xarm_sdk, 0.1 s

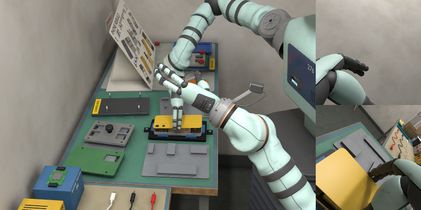R 385 -267 51, 0 0 -100, 33 94 0, 75, tips 12 -2 105, 17 86 105, 3 85 105. L 482 127 452, 16 -97 17, -89 -22 -39, 81, tips 13 10 103, 18 -89 104, 3 -89 105. Base. Camera 684 901 872, -16 -83 -53, -98 22 -4
right.set_servo_cartesian([384.7, -267.0, 51.0, 179.8, 0.0, 160.8])
right.set_gripper_position(795)
right.move_thumb(12.5, -2.1, 104.9)
right.move_index(17.4, 86.2, 104.9)
right.move_middle(3.3, 85.5, 105.3)
left.set_servo_cartesian([482.4, 126.7, 452.1, -66.2, -64.6, 167.6])
left.set_gripper_position(850)
left.move_thumb(12.7, 10.3, 103.3)
left.move_index(17.8, -89.0, 104.3)
left.move_middle(3.4, -89.5, 105.3)
base.move(0.0, 0.0, 0.0)

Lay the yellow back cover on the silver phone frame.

right.set_servo_cartesian([384.5, -266.0, 50.6, 179.8, 0.0, 160.8])
right.set_gripper_position(642)
right.move_thumb(12.9, 2.6, 104.9)
right.move_index(17.3, 86.2, 104.8)
right.move_middle(3.3, 82.6, 105.5)
left.set_servo_cartesian([482.3, 126.7, 452.2, -66.2, -64.7, 167.6])
base.move(-0.2, -0.1, 0.0)
